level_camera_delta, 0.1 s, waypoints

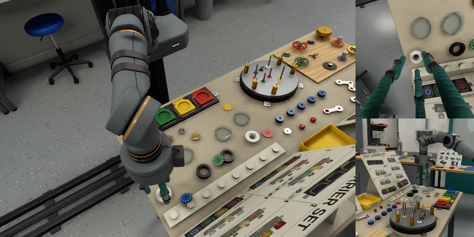R -91 566 236, 0 100 1, 48 -1 87, 51. Base. Camera 616, -6 77 64, 100 8 0

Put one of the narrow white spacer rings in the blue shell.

R503503503499504500500 B500500500
